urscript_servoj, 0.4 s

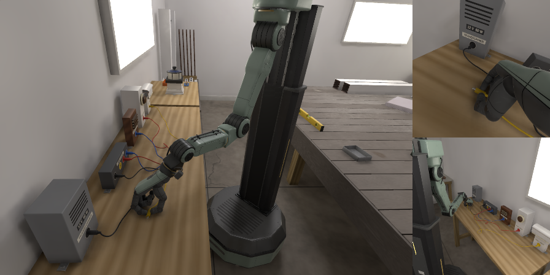R joints -4 18 81 -14 -60 52, 739 30 -3, 22 27 -94, 78 -63 0, 0, tips 23 41 128, 25 67 130, 8 52 81, -13 49 72. Torso joints 651. Base. Camera 989 546 627, -62 -61 -49, -71 70 4
servoj([-0.0638, 0.3124, 1.4133, -0.2402, -1.0404, 0.9091])
rq_move(255)
set_thumb([0.023, 0.041, 0.128])
set_index([0.025, 0.067, 0.130])
set_middle([0.008, 0.052, 0.081])
set_ring([-0.013, 0.049, 0.072])
set_torso([0.651])
set_base([0.000, 0.000, 0.0000])

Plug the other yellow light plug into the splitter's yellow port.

servoj([-0.0633, 0.3127, 1.4090, -0.2398, -1.0372, 0.9086])
set_thumb([0.023, 0.049, 0.125])
set_index([0.026, 0.060, 0.127])
set_middle([0.008, 0.052, 0.078])
set_ring([-0.013, 0.050, 0.069])
set_base([0.000, 0.000, -0.0002])
